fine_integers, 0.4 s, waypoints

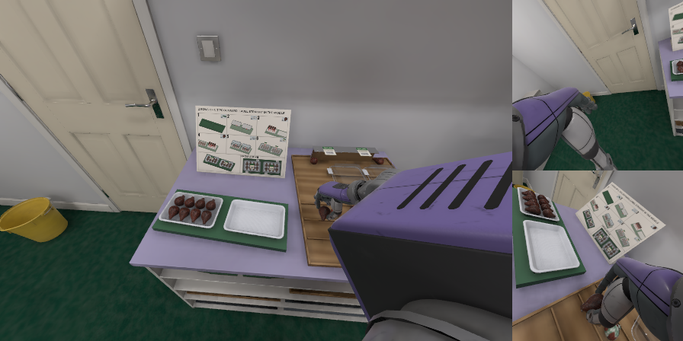R 286 -408 888, -1 0 -100, 100 -9 -1, 18, tips 15 24 124, 15 69 125, 7 45 63, -10 42 56. L 349 471 1181, 0 0 -100, -100 0 0, 96, tips 15 12 123, 21 -106 124, 4 -106 125, -13 -107 122. Base. Head -34 42. Camera 139 -47 1359, 61 -42 -68, -56 -83 0
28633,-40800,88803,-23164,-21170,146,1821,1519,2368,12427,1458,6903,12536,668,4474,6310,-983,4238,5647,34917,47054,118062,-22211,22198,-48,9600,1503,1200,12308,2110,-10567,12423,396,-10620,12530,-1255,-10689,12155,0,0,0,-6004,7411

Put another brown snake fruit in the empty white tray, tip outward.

36648,-26622,88075,-21882,-22502,119,279,1419,3468,12127,1608,5822,12309,669,4483,6311,-982,4290,5594,34925,47059,118051,-22214,22202,-61,9600,1503,1200,12308,2110,-10567,12423,396,-10620,12530,-1255,-10689,12155,-1,-2,0,-5984,7411
